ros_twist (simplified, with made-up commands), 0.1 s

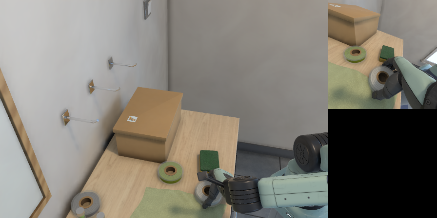R 361 -114 879, 24 -29 -93, -69 -72 5, 83, tips 15 -1 125, 21 97 125, 4 97 125, -12 94 121, -27 90 109. Camera 763 318 1658, -39 -69 -61, -86 50 -1

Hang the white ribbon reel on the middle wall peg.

twist: {linear: {x: 0.016, y: -0.017, z: 0.062}, angular: {x: 0.10, y: -0.25, z: 0.09}}
gripper: {position: 0.068}
thumb: {thumb_x: 0.000, thumb_y: 0.000, thumb_z: 0.000}
index: {index_x: -0.009, index_y: -0.013, index_z: -0.002}
middle: {middle_x: 0.000, middle_y: 0.000, middle_z: 0.000}
ring: {ring_x: 0.000, ring_y: 0.000, ring_z: 0.000}
little: {little_x: 0.000, little_y: 0.000, little_z: 0.000}
